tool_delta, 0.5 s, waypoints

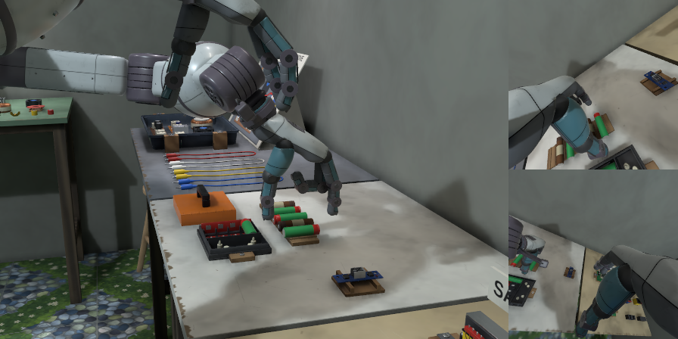R -37 104 729, 0 100 0, 100 0 -3, 119, tips 21 -14 152, 30 130 154, 6 130 155. L 79 335 960, -1 100 -1, -98 -1 -21, 65, tips 21 0 153, 21 -116 154, 8 -54 93. Camera 395, 0 27 96, 100 1 0

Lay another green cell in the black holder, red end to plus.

R501500499500500500500t500500500i500500500 L501498509501500496500t500499500i500501500m500500500
